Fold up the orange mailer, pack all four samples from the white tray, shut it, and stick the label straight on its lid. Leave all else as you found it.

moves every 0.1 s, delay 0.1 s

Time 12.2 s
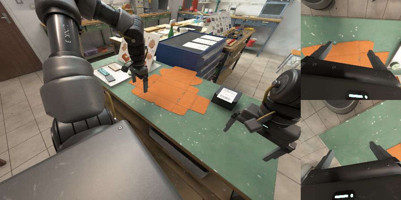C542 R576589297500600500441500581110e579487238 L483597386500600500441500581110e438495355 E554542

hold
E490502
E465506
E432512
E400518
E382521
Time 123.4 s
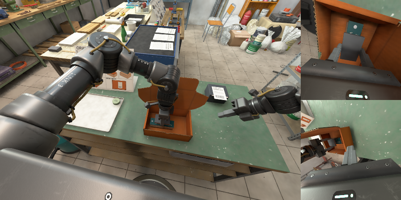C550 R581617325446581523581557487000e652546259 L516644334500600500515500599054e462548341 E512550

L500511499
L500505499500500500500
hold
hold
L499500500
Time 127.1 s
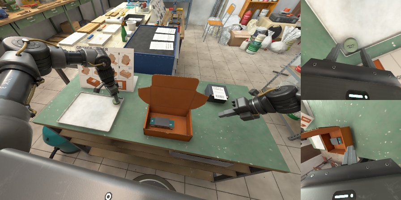C550 R581617326446581523581557487000e652546259 L439647376500600500436500577061e401550337 E512550

L500516500
L500512499
L500505500
hold
L500501500
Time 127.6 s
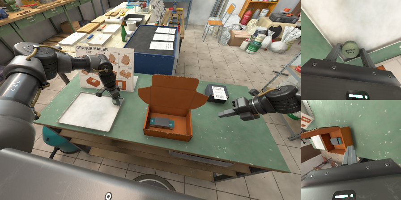C550 R581617325446581523581557487000e652546259 L439654376500600500437500577061e403554338 E512550

L500500500500500500481
hold
hold
hold
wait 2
L500485498
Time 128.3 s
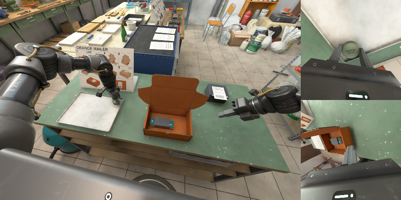C550 R581617325446581523581557487000e652546259 L439654376500600500437500577051e403554338 E512550

L502470495500503500500
L506460484500513500500
L510463469500523500500
L514466456500533500500e486472492
L517469449499538500500e490473493
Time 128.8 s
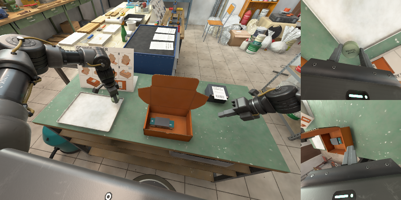C550 R581617325446581523581557487000e652546259 L441642370500600501449499586051e398546336 E512550

L522471447499538500500e498475496
L528475451499534500500
L539481459499527500500
L549487467499521501500
L561493476499512500500
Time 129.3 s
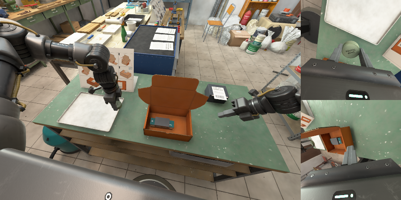C550 R581617326446581523581557487000e652546259 L453629348500600501503499600051e399535335 E512550

L568498482499506500500e567495517
L573501486
L575502487
L576502487
L576502488
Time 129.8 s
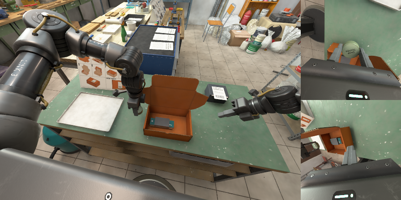C550 R581617325446581523581557487000e652546259 L485628339500600500515500599051e430534342 E512550

L575501488e574504492
L576502488e572502487
L574502488
L569504489
L558508490
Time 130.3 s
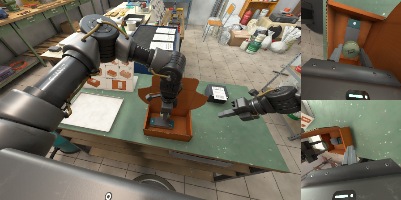C550 R581617325446581523581557487000e652546259 L521629333500600499515501599051e466536338 E512550

L543512494
L523510497
hold
L500500501
hold
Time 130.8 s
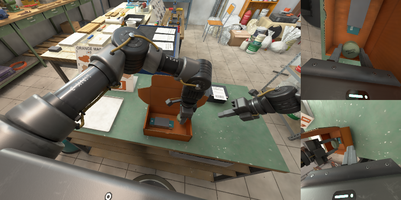C550 R581617325446581523581557487000e652546259 L540633330500600500515500599051e483541331 E512550

hold
hold
L500518499
L500536499
L499548499
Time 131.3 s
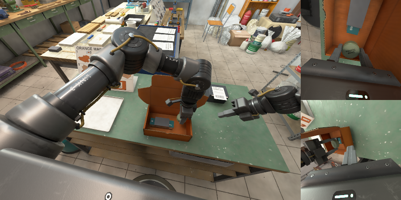C550 R581617325446581523581557487000e652546259 L540634331500600500515500599051e483542331 E512550

L500546500501500500500e507530496
L500536499
L500523499501500500515
L500511500
L500505500
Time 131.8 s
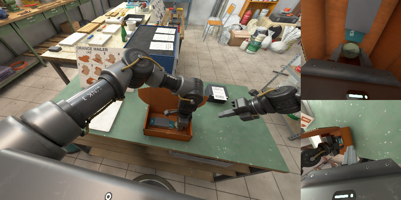C550 R581617325446581523581557487000e652546259 L540654330500600500515500599051e486555330 E512550

hold
hold
hold
hold
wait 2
L500475500
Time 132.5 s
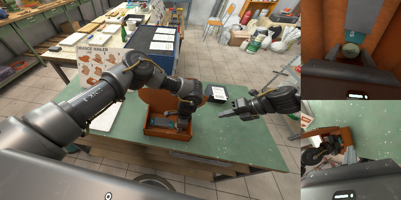C550 R581617325446581523581557487000e652546259 L540655330500600501515500599066e486556330 E512550

L499450500500500500460
L497435498500500500460e487452507
L490440494500501500460e484455506
L473454489501504499500e470464512
R496500499 L456469488503510497460e454473518
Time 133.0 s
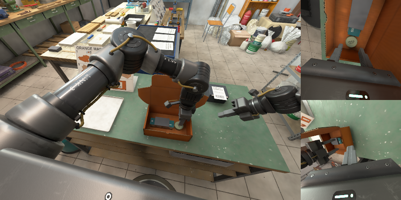C550 R581617325446581523581557487000e652546259 L538632329501600501516499599043e482541332 E512550

R475506493499500495500 L445483498508521493465
R450511486498499489500 L442490511512531489500
R435513481497499486500e467489560 L441493520513537487500
R433514481497500485500 L441493523514539486500
R434515480498500485500 L442494523514539486500
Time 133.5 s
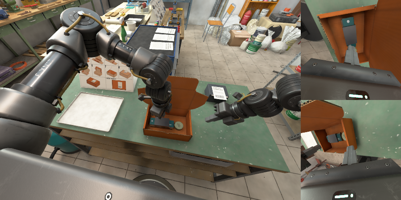C550 R563621320457588520588545487000e645544272 L512624332519597514554478581000e451532341 E512550

R436517480498500485500 L443494521515539486500
R444524481498500488500 L444494521515538486500e377526476
R454531484499500491500 L444494521515537486500
R472529488 L446494524514537486500
R489520494 L450493527514536487500
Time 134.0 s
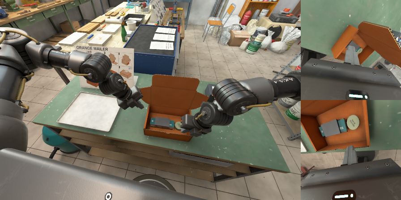C550 R537632311476596518595526486000e613542304 L486621342550585514581448527000e397542335 E512550

R501512499 L464494536512529489500
R503509500e500505500 L479496546509521492500e485503489
R502509500 L498498554505512496500
R501510500 L515500553
L537501534
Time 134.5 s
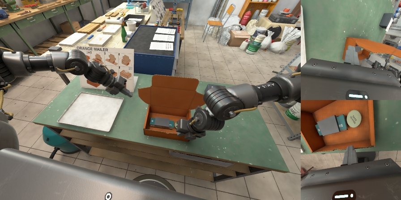C550 R535637311476595518595527486000e608548308 L473620362565576504576436488000e378548323 E512550

L553501509
L538501481501498500500
R501509500 L510500463503497500500
L494500455506494499500
L499500454509492500500e484502490
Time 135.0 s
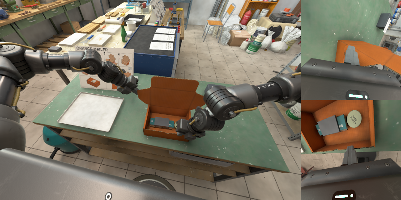C550 R535637311476595519595527486000e607548308 L486620359565576507576436488000e387549331 E512550

L516501461513490503500e509499506
L529501471517488506500
L534500483518489511500
L533500493517491515500e597471538
L531499500516493518500
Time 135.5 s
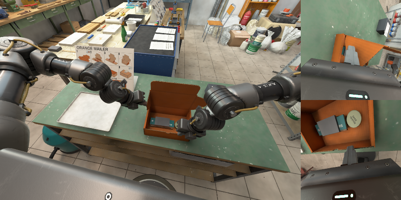C550 R535637311476595518595527486000e608547308 L495620345553576537584447488000e396548335 E512550

L533499508516495519500
L534498516515496519500
L532499524513497517500
L525499528511497514500
L515500522507498509500
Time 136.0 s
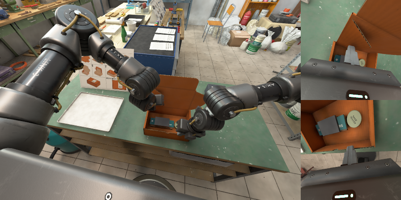C550 R535637311476595519595527486000e607548308 L509620350528577558596477485000e447532342 E512550

L505500510503499504500
L492500490497501496500
L482501472491502490500
L477503459480504490500
L479503457472507493500
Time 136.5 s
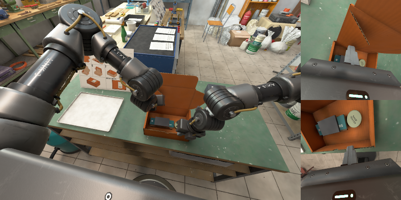C550 R535637311476595519595527486000e608548308 L507620347530578555595474486000e450531342 E512550

L488501470477508496500
L496500486488505498500
hold
hold
hold
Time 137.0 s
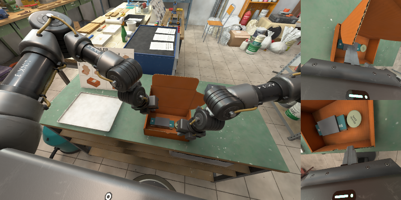C550 R535637311476595519595527486000e608548308 L503620337537587533593466486000e429534343 E512550

hold
hold
L500501502
hold
L500501502
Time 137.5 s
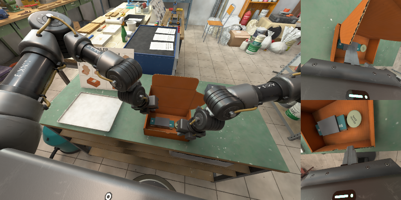C550 R535637311476595519595527486000e608548308 L503620337537587533593466486000e429534343 E512550

hold
hold
L502510478489504506500
L504520455480507511500
R501504500 L508532445481506511500
R501499500 L510539452489504507500
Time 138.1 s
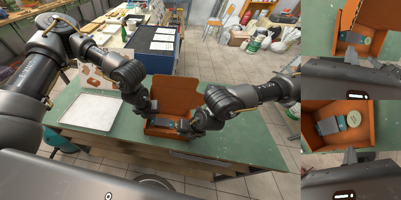C550 R535637311476595519595527486000e608548308 L504625326531594516595472486000e433535343 E512550

R501490500 L507533470495502503500
R505481500499500501500 L503521487
R524477501500500506500 L500511497
R546479502502500512500 L499509499
R561482504503500516500 L500508499
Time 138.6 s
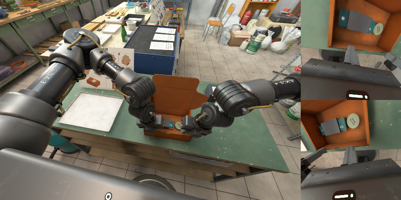C550 R541630311472594518594531486000e614543304 L507636315528596509595474485000e444545343 E512550

R565483508503500517500e583512409 L501510499
R560484518502500517500e560510417
R554486530502500516500e539506435
R548489542502500514500
R543492551502500512500
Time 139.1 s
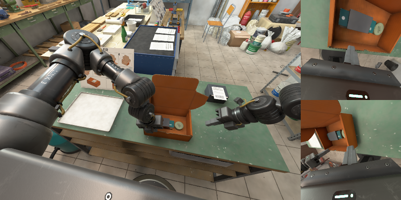C550 R569622320448583521582555487000e649548267 L506637316527596510596474485000e443546345 E512550

R533494559502500509500
R524496563501500506500
R509498561
R494500555
R470501539e474499539
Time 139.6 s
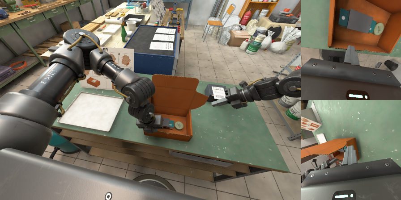C550 R581619347438576522575565489000e646550272 L506637316527596510596474485000e443546344 E512550

R453501519501501499500e480500529
R462501489502502499500
R481501466504503499500
R492501455506506499500
R486501457509508497500
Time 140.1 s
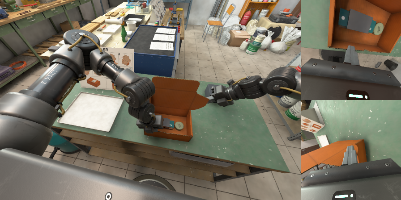C550 R567620346440576527576564489000e642551279 L506637316528596509595474485000e443546344 E512550

R473501469512510493500
R464501482514512489500
R460501496514511482500e466491548 L501509502
R463502505513510476500e440477574
R466500516511507474500e417465585
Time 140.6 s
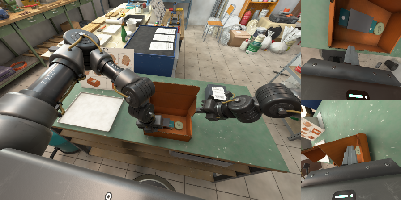C550 R553620336462576552585551487000e641553279 L506637316527596509596475485000e443546345 E512550

R469499524510505475500e404464576
R475498532508503478500e409470558
R483499535506503482500e426480538
R491500529504502487500e452489521
Re474493510
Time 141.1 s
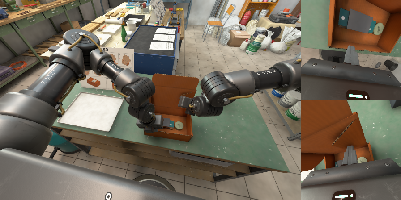C550 R542620347493576564597521485000e604539309 L506637316528596510595474485000e443546344 E512550

R502500495500500502500
R508500473497499510500
R511502458488497515500e556513474
R509504451477493516500e566515464
R504503463477492512500e549510470
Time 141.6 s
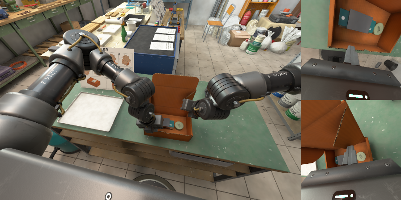C550 R544620338484580557594529485000e608539307 L506637316528596510595474485000e443546344 E512550

R500500481486494507500e525504483
hold
hold
hold
hold
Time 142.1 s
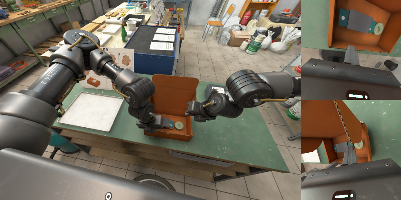C550 R544620330474587542593534486000e621542299 L506637316527596510595474485000e443546344 E512550

hold
R501501502
hold
R502501502
R501501502
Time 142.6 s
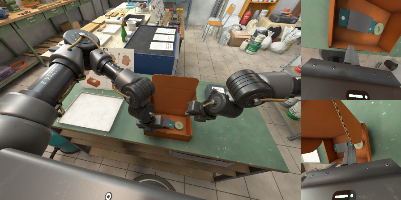C550 R544620330474587542593535486000e621542299 L506637316527596510595474485000e443546344 E512550

hold
hold
R526504489490500498524 L501505501
R551508479482501497500 L501499501
R565508481484505502500 L501492501
R563508493493510508500 L497484502500498500540
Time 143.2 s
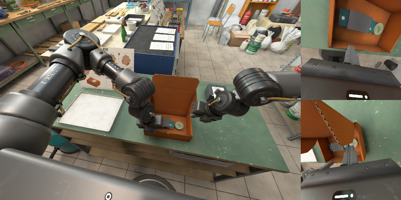C550 R553622326476592532593531482006e628541293 L506637315527596509595474485000e444546344 E512550

R555506512505516516500 L476473508498492501540
R551505526515522521500e549534422 L452466516496485503540e448462496
R548504535521526524500e539537421 L440462523494480504540e434459490
R548503538524528525500e527537428 L440463526493477504540e432462484
R550503539525529525500 L450465530493472504540
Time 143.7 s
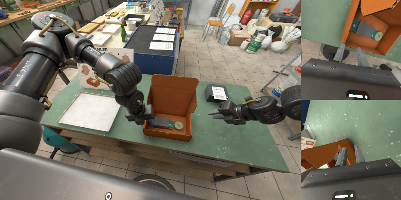C550 R579625333463580548574556463024e651553261 L492624321523597509597477502044e427533342 E512550

R551503539525529525500 L461468534493468504540
R549506538524528524500 L474470540493463504538
R545508536522526523500 L484472544493460505500
R533514531519522521500 L490474546493457505500
R523520526515519518500 L492475546494456505500e513477495
